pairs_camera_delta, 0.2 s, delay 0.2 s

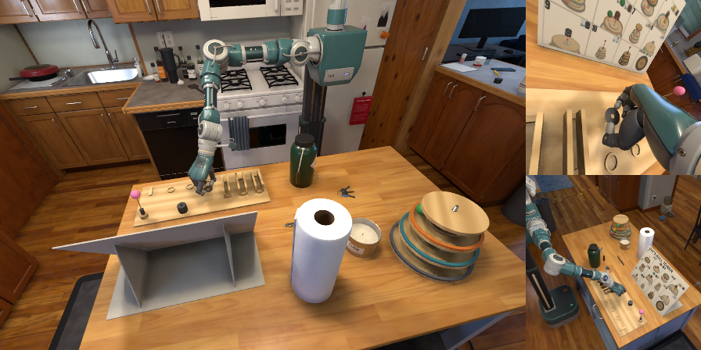R -210 58 913, 4 77 63, -39 59 -70, 18, tips 17 23 107, 17 69 108, 6 45 64, -10 41 58, -22 41 52. Base. Camera 667, -4 -77 -64

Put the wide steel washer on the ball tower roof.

position x=+16 y=-66 z=-52 rotation rx=+0.4 ry=+6.7 rz=+5.5 grip=-15 thumb thumb_x=+0 thumb_y=+4 thumb_z=-1 index index_x=+0 index_y=-6 index_z=-1 middle middle_x=+0 middle_y=+0 middle_z=+0 ring ring_x=+0 ring_y=+0 ring_z=+1 little little_x=+0 little_y=+0 little_z=+0 | base forward=+0 left=+0 turn_left=+0.0
